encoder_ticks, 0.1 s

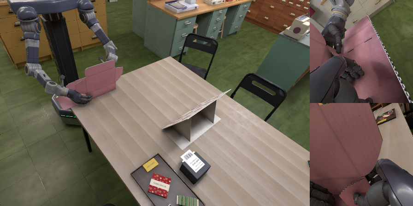R joints 36 36 -43 65 85 -51 5, 620 -106 50, 1 90 -43, 100 -2 0, 23, tips 15 31 123, 21 68 124, 4 70 125, -12 67 121, -28 69 110. L joints 15 50 -46 65 64 -79 -53, 550 23 17, 0 0 -100, -17 99 0, 52, tips 15 -13 124, 21 -80 125, 4 -80 125, -13 -80 121, -27 -82 110. Torso joints 466. Base. Camera 1569 -466 992, -47 52 -71, 66 74 11
2456,2455,1558,2788,3015,1466,2106,23,15,31,123,21,68,124,4,70,125,-12,67,121,-28,69,110,2213,2621,1528,2783,2775,1146,1447,52,15,-13,124,21,-80,125,4,-80,125,-13,-80,121,-27,-82,110,466,0,0,2048

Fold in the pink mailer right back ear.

2446,2462,1560,2778,3017,1472,2107,20,15,33,123,21,66,124,4,69,125,-12,66,121,-28,68,110,2213,2613,1525,2769,2775,1154,1428,36,11,-19,124,21,-76,125,4,-79,125,-13,-80,121,-27,-81,110,465,0,0,2048
